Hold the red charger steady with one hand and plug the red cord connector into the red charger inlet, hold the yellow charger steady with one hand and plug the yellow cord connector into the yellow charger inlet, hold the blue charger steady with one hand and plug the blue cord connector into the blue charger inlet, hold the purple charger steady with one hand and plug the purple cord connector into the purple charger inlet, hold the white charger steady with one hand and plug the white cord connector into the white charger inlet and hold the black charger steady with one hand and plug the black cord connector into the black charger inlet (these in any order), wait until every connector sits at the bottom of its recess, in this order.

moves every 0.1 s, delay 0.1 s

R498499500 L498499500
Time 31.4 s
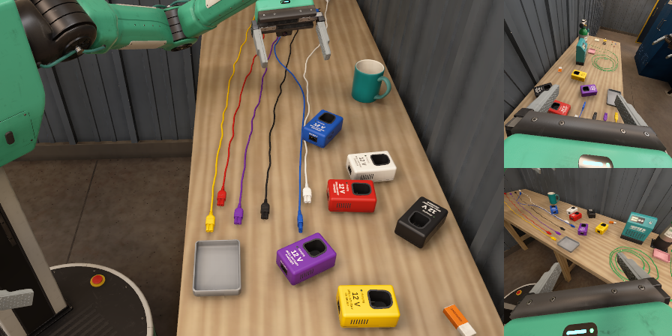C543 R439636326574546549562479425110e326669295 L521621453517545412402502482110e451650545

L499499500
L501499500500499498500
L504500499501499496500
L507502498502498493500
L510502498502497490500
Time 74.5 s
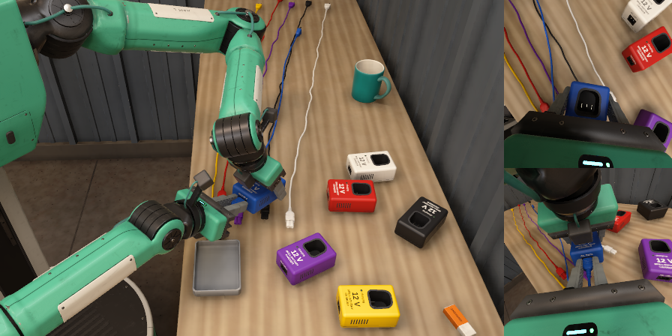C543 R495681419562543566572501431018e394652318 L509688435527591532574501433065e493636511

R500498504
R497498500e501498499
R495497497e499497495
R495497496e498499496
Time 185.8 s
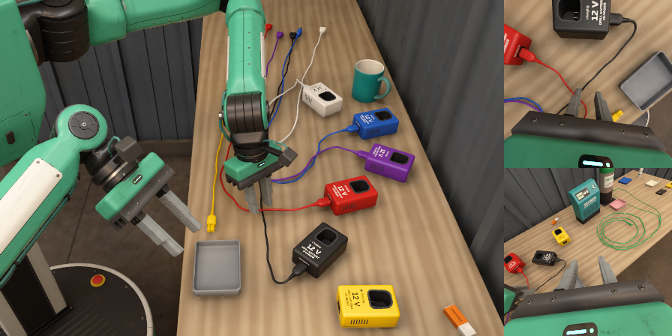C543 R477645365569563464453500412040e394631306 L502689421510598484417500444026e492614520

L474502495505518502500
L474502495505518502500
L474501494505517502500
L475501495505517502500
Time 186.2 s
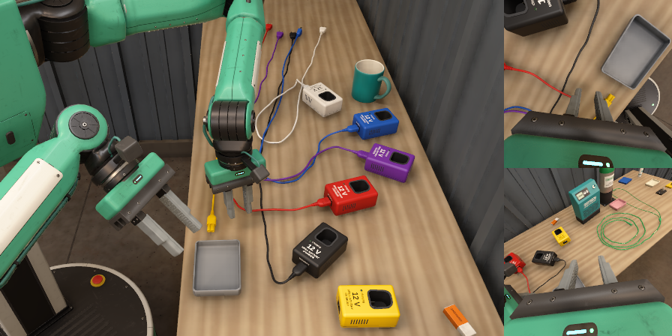C543 R477645365569563464453500412040e394631306 L491691419504599490405500468026e495616515

L474501495506518502500e510503482
L475501495506518501500e511501480
L478501495505516500500
L483501496504512500500
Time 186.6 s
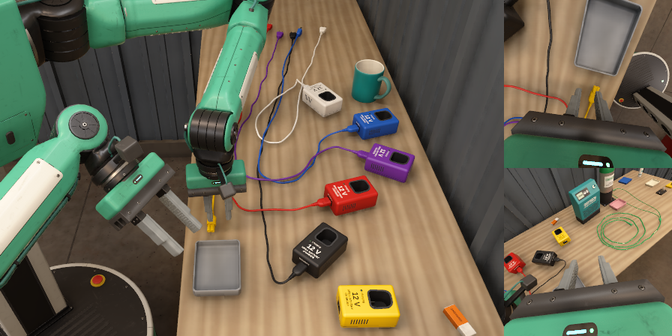C543 R477645365569563464453500412040e394631306 L481692417500600498400500494026e499617507

L489500498502507500500
L494499499501504500500
L497499500
hold
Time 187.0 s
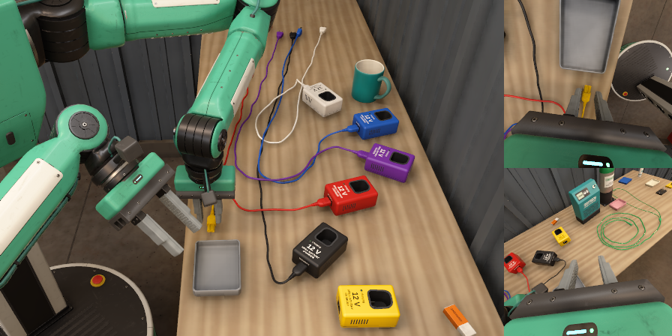C543 R477645365569563464453500412040e394631307 L478692416500600500400500502026e500617504

hold
L499503500500499500500
L499507501
L499511501500499500500
L500514501
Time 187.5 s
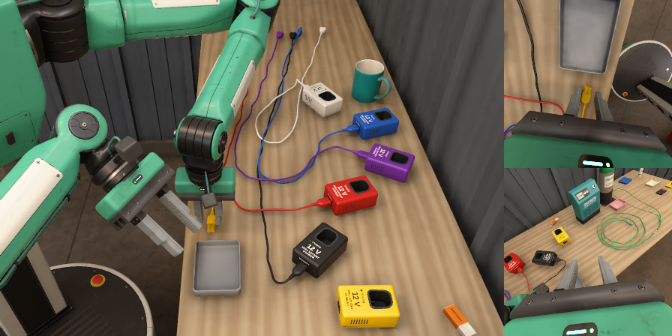C543 R477645365569563464453500412040e394631306 L479694416500600500400500501026e500619504

L500514500500499500500
L499512500
L498509500
L499504500
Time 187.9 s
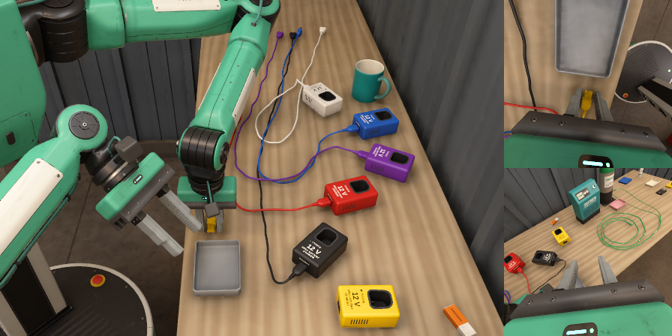C543 R478645365569563464453500412040e394631306 L479700417500600500400500500026e500621503

L499501500
L499500500500500500474
R499499500
hold
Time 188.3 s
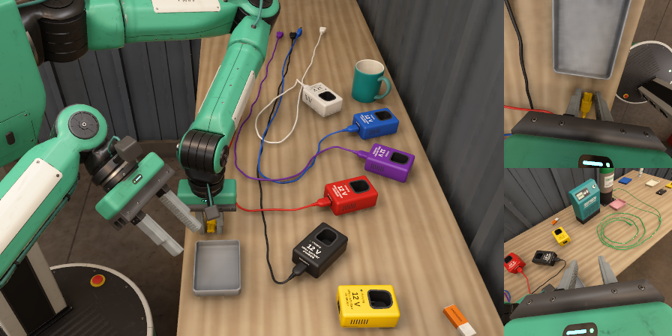C543 R477645365569563464453500412040e394631307 L479701417499600500400499500015e500621503

hold
hold
hold
L499495500
L499488500
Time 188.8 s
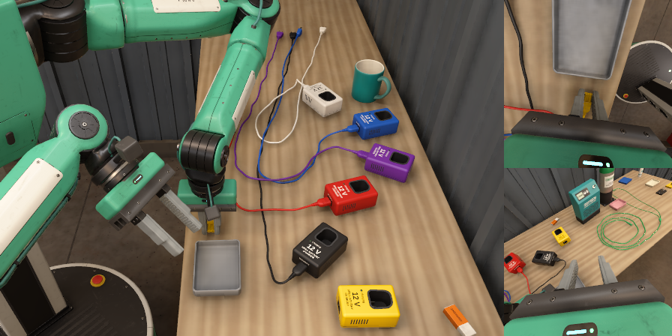C543 R478645365569563464453500412040e394631307 L479700417500600500400500500015e500621503

L500479500500499500500
L502472499501497500500
L509469495503494500500
L516471491504490500500
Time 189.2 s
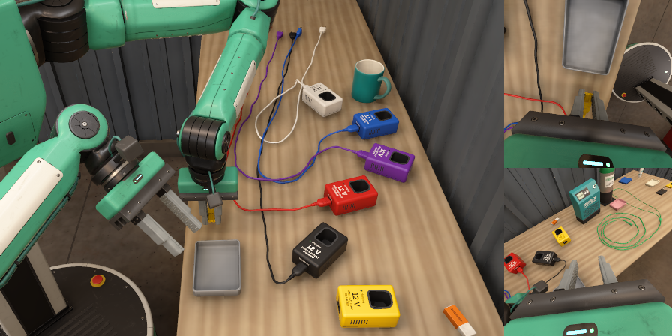C543 R477644365569563464453500412040e394631307 L481690416500600502400500495015e501617504

L522473488506486501500e508489484
L525475486507483501500
L522478481507483501500
L518481477506483502500
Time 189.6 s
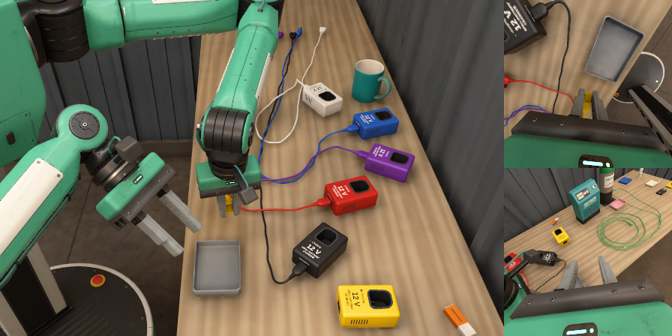C543 R478645365569563464453500412040e394631307 L491679409496599511404499471015e504614495

L515484474506483502500
L513485471506483502500
L512485470506483502500
L511486470506483503500
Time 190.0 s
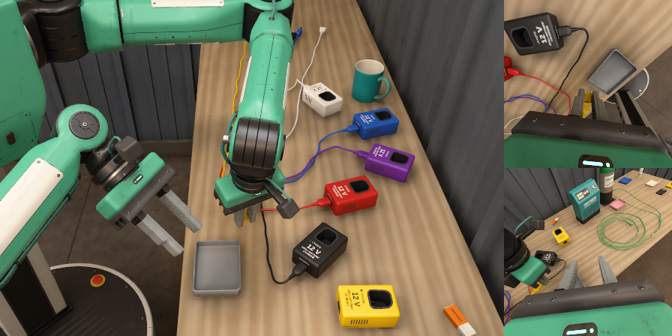C543 R478645365569563464453500412040e394631307 L498673397488598518415499447015e508613480

L510486469505482504500
R499499500 L509487468505482504500
R504502501e502491499 L506489464505483504500
R510505501e505482500 L502492460504484504500
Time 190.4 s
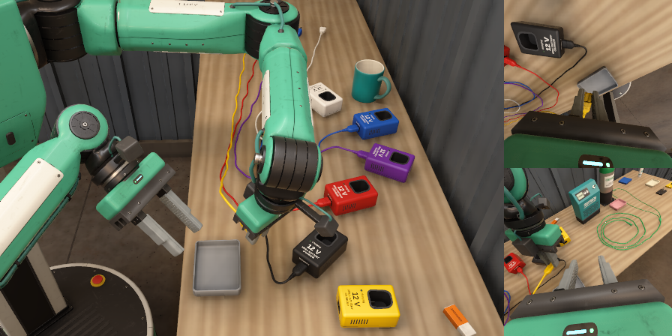C543 R479645365569563464453500412040e395629307 L503668382476595521433499426015e509612463

R517509501e507477501 L499494458504484504500
R524513501e509485506 L497496459503485504500
R526514502e510498511 L497497468502488503500
R525513503501500500500e510505513 L497498480501492502500
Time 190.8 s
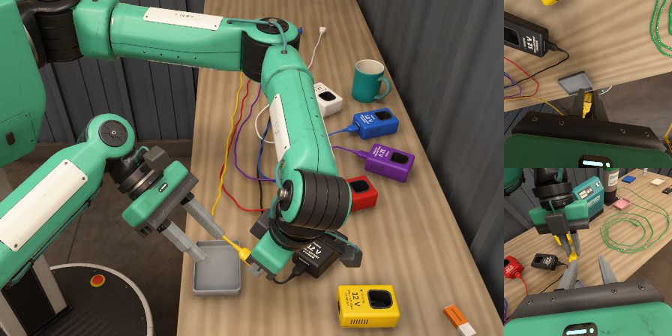C543 R489651365569563463453500412040e399623309 L503666365465592520450500413015e507613447

R520511503e508505511 L497498491
R513506502 L498499498
R505502501
R500500500
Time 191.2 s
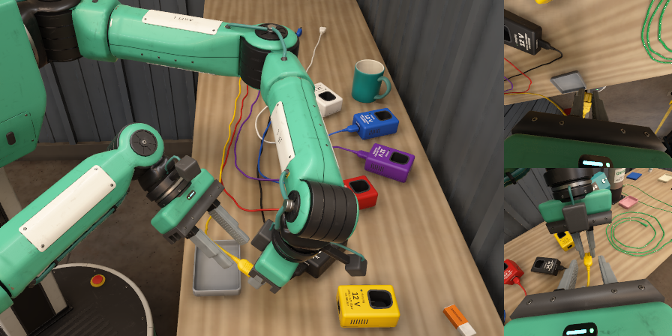C543 R496654366568563464453500412040e401624313 L502666363464591519453500412015e507613445

hold
hold
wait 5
R500502499
R501505499499500499500
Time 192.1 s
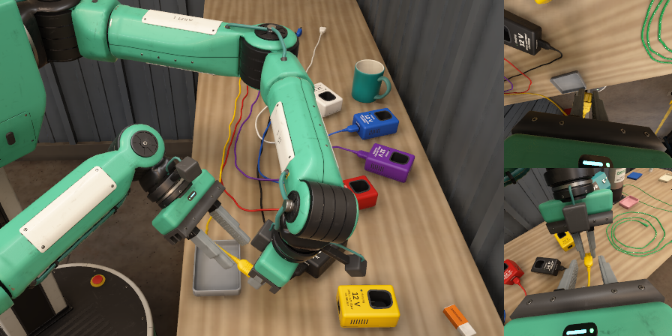C543 R496655366568563464453500412040e401625313 L502666363464591519453500412015e507613445

R503509499499500498500
R505512498499500498500e502498502
R505513497e503494502
R504510497499500499500e502494501
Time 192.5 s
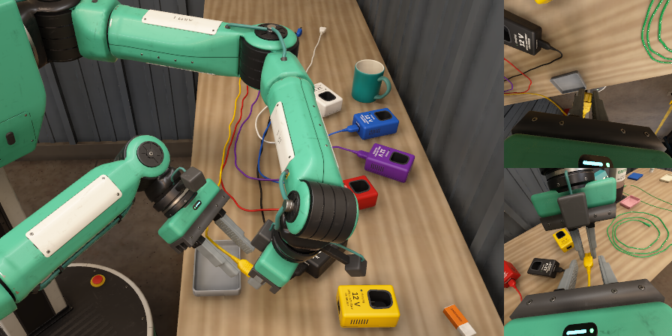C543 R498660365570561463453500412040e402624313 L502666363464591519453500412015e507613445

R501507498e501499501
R500503499e501500501
hold
R499499500
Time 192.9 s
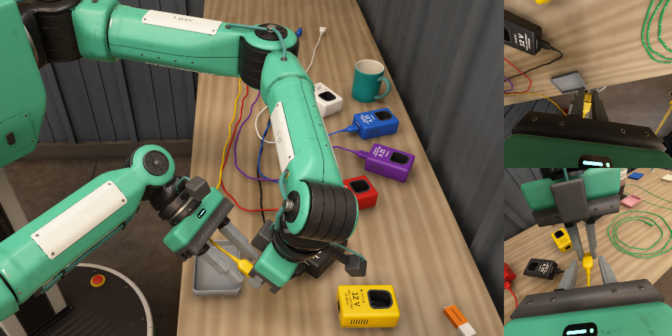C543 R499662365570561462453500412040e402623313 L502666363464591519453500412015e507613445

hold
R498499500500501500460
hold
R499499500
hold
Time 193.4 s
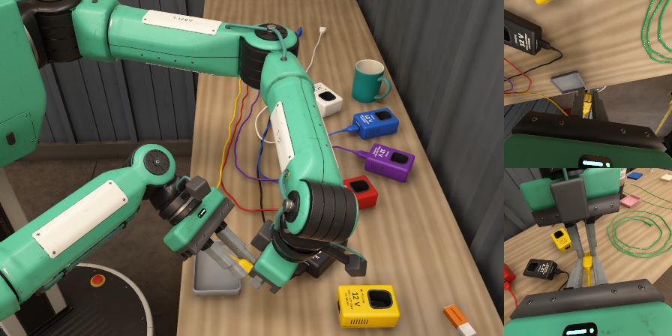C543 R499662365570561462452500412018e402623314 L502666363464591519453500412015e507613445

hold
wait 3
L498499500500500500525
hold
hold
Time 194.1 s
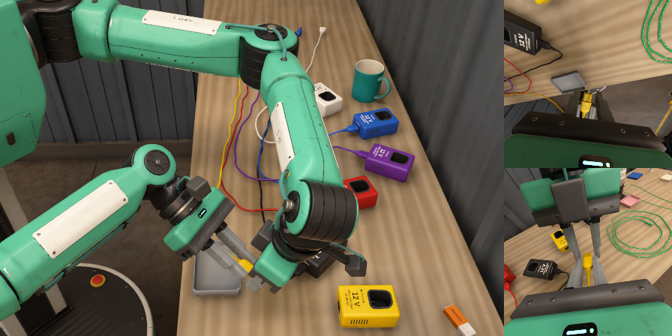C543 R499662365570561462452500412018e402623314 L502666363464591519453500412040e507613445

hold
R498499500
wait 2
L504496497
L511494493500499500540
L519495491499498497540
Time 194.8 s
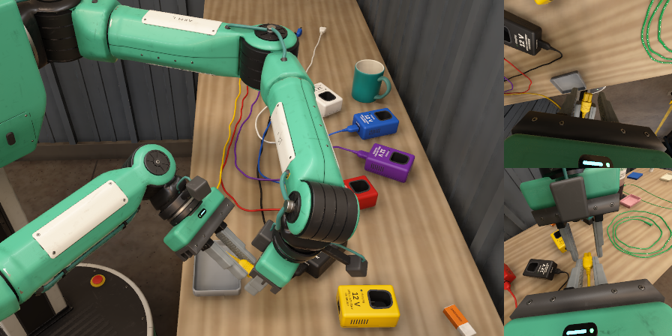C543 R499662365570561462452500412018e402624314 L504665362464591519453500412042e506613443

R498499501 L525498492497497494538
R496498509 L525503496495495490500
R492497520 L524508501494493487500
R488496535501499501500 L523510505494492485500
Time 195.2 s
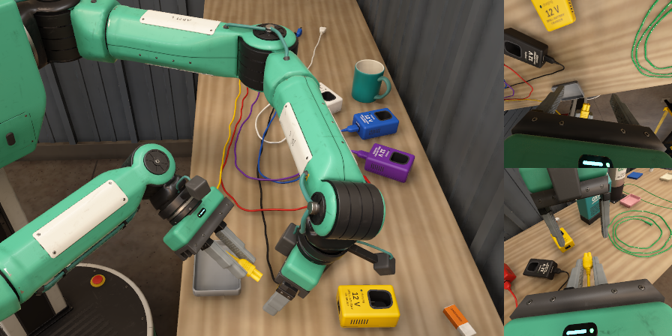C543 R499662367570561462452500412018e404624316 L515666359473596512459500409090e507611444

R485495543 L522511506494492484500e503498519
R486496537501500501500e514491520 L522512505494491483500e504497518
R490497525e512482514 L522511505494491483500
R494498512 L523511506495491483500
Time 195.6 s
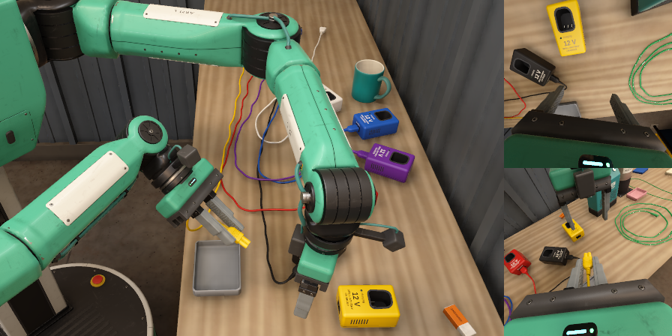C543 R493661383569562463453500412018e409620324 L525672362496600501471500404090e508610453

R497498503500500501500 L523511506496492483500
L522511505496492483500
L522510506497491483500
L522509507498492483500
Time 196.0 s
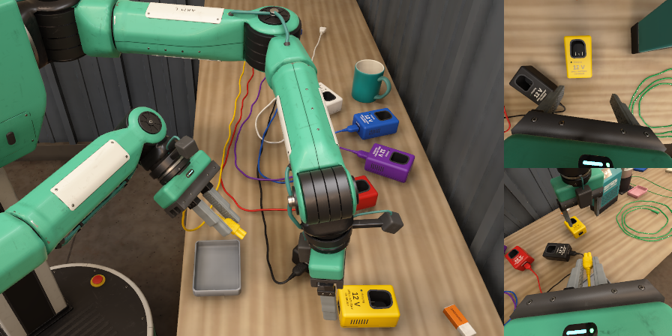C543 R493661385569563463453500412018e410619324 L536677364522598496484500401090e509611458

L522509508498492483500
L521509507498492483500
L520508507499492484500
R499499500 L514505505500494488500
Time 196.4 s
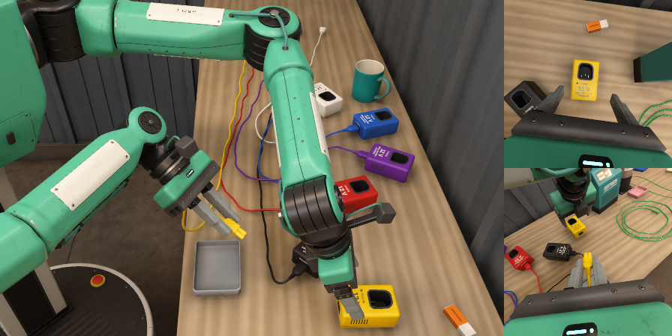C543 R493661385569563463453500412018e410619324 L546682367546589498496500400090e509613459

L509503504500496492500
hold
L500499501
hold
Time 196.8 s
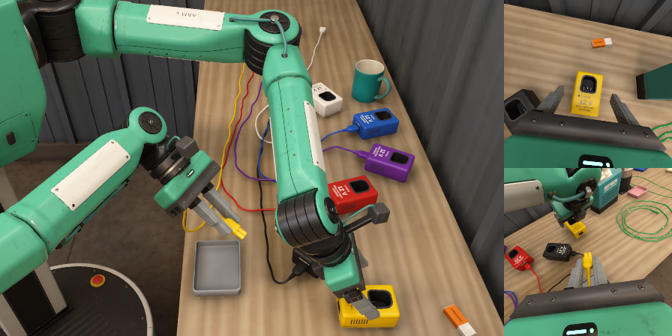C543 R493661385569563463453500412018e410619324 L550683369554584500501500400090e509614458

hold
L502505499
L506511499
L511518499
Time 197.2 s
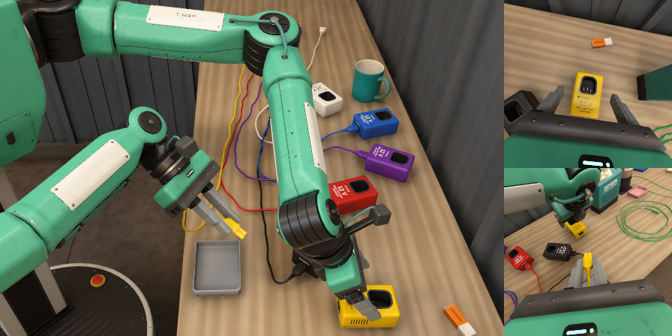C543 R493661385569563463453500412018e410619324 L552686368554584500501500400090e508615457

L514523499500500499500
L514523500e498510489
L512520501
L509514500500500500500
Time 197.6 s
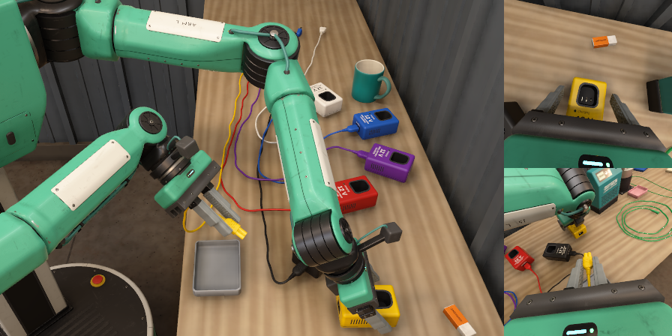C543 R493661385569563463453500412018e410619324 L558696368555584501501500400090e508619454

L505509500
L502504500
hold
hold
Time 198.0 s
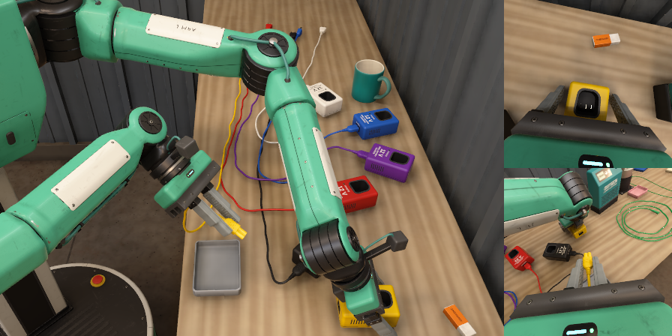C543 R493661385569563463453500412018e410619324 L560699368554584501501500400090e507621453

L499498501500500500460
L499498501500500500460
L499498500500500500460
L498498500500500499460
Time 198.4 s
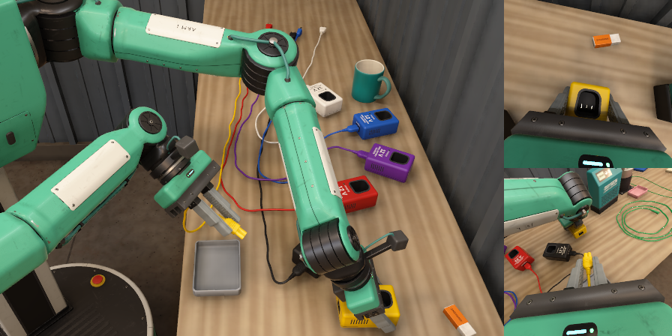C543 R493661385569563463453500412018e410619324 L560699368554584501501500400065e507621453

L498498500500500499490
L498499500500500500490
L499499500500500500490
hold
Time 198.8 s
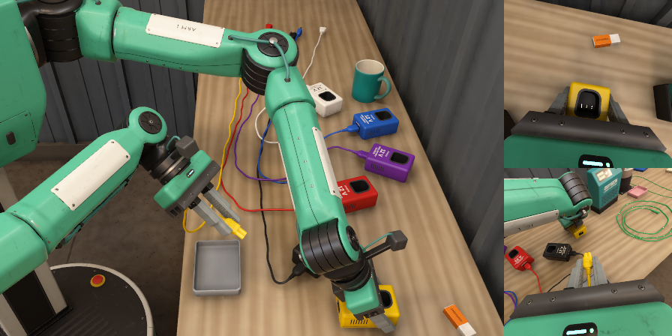C543 R493661385569563463453500412018e410619324 L560699368554584501501500400065e507621453

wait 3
L499492500
L498485500
L496476500500501501500
L491470500500503502500
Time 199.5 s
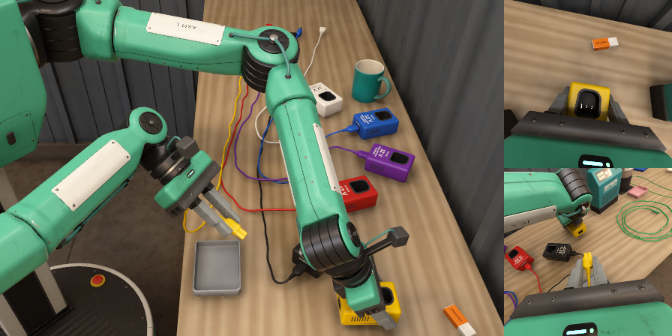C543 R493661385569563463453500412018e410619324 L560694368554584500500500400065e508618455

L482473499500506505500
L472481499501510509500
L466487500501512511500
L462490500502514512500
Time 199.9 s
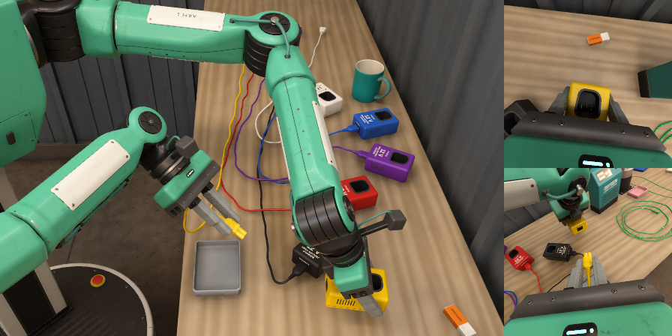C543 R493661385569563463453500412018e410619324 L550685368544590494487500401065e509614461

L460491500503515512500e501492507
L460490500503515512500
L460489500504515513500
L461489501504514512500
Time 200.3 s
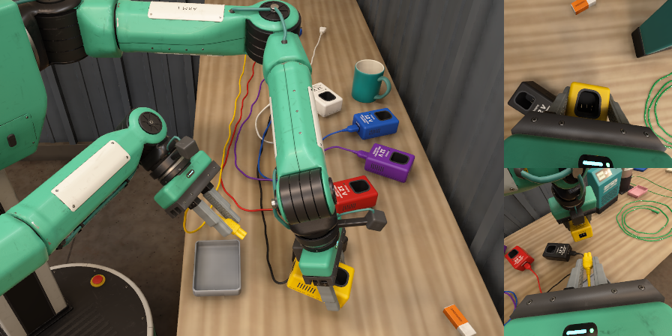C543 R493661385569563463453500412018e410620324 L533682368526596491465500406065e509611465

L463490504504511509500
L467489507503508507500
L476490506
L485493505
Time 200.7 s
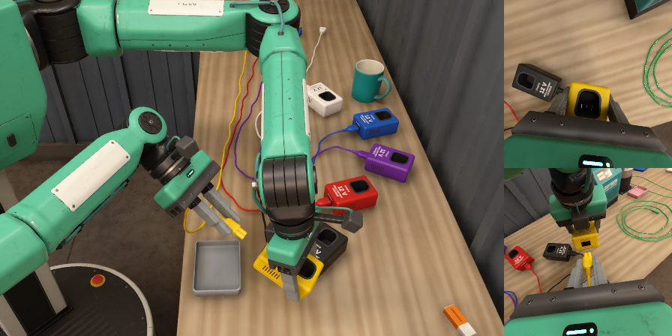C543 R493661385569563463453500412018e410620324 L520678371515599492454500411065e509610467

L491496503
hold
hold
hold
R502499498
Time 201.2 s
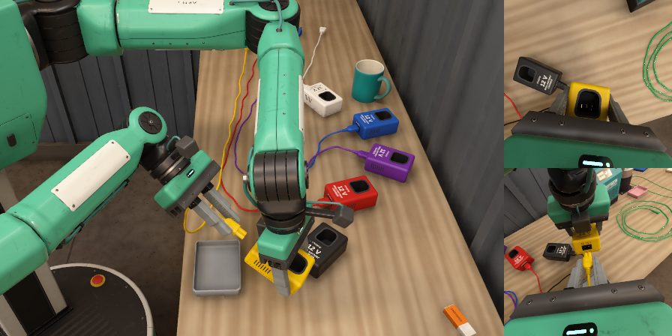C543 R493661385569563463453500412018e410620324 L518677371515599492454500411065e509609468

R506499495
R507499495
R507501495
R505502497
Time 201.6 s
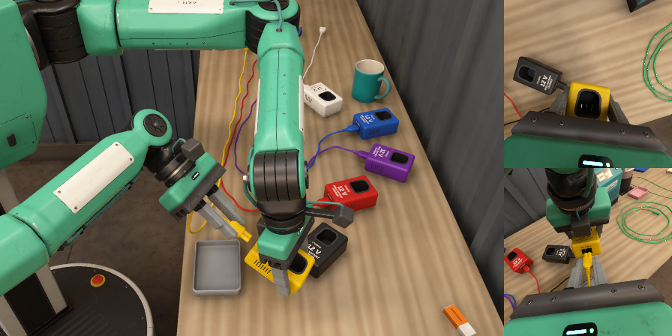C543 R496661383568563463453500412018e410620324 L518677371515599492454500411065e509609468

R502503498500500499500
R500503499
R501503499
R502502498
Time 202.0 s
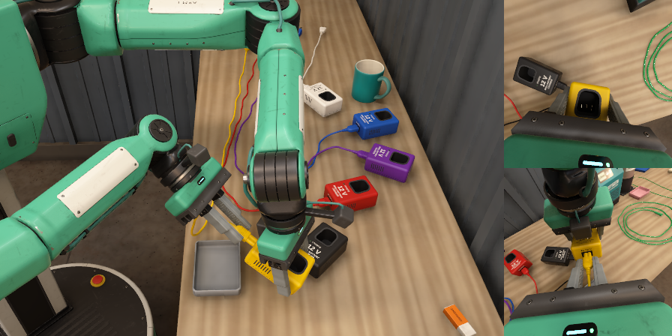C543 R498663382569562463453500412018e410621324 L518677371515599492454500411065e509609468

R502501498
R502500498
R502500497 L498497500501501501500
hold
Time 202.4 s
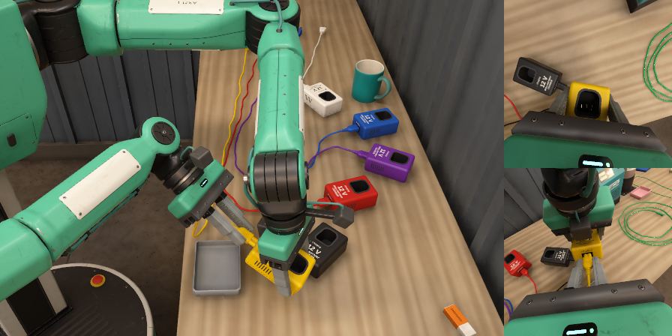C543 R499663382569562463453500412018e410621324 L518677371515599492454500411065e509609468

hold
hold
R501500498
R503501497
R505502496
